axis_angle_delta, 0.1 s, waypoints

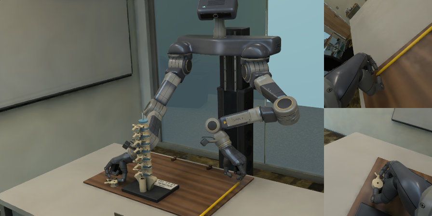R 674 -154 32, 42 -5 -90, 2 -100 6, 25, tips 16 19 107, 16 74 108, 6 43 75, -10 40 66, -21 39 60. L 396 271 33, 1 0 -100, -11 -99 0, 11, tips 17 -29 106, 18 -66 108, 6 -43 74, -10 -40 66, -22 -39 60. Base. Camera 1765 1023 780, -75 -61 -27, -62 78 -6

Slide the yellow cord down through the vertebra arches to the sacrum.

right position: 0.0 0.0 -1.1; rotation: -0.20 0.29 0.94 0.7; gripper: 2.5; thumb: 0.0 0.0 0.0; index: 0.0 0.0 0.0; middle: 0.0 0.0 0.0; ring: 0.0 0.0 0.0; little: 0.0 0.0 0.0
left position: 0.0 0.0 0.0; rotation: 0.03 -0.04 -1.00 0.4; gripper: 1.1; thumb: 0.0 0.0 0.0; index: -0.1 0.0 -0.1; middle: 0.0 0.0 -0.1; ring: 0.0 0.0 0.0; little: 0.0 0.0 -0.1
base: 0.0 0.0 0.0
